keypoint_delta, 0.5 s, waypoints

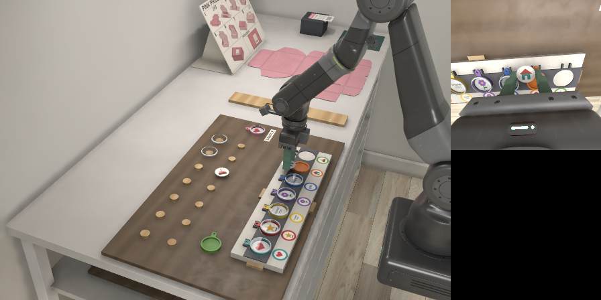R 198 823 1151, -1 100 0, 38 0 93, 40. Base. Camera 886, 1 56 83, 100 -2 0

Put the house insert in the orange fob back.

R537504510504500506501499497 B500500500
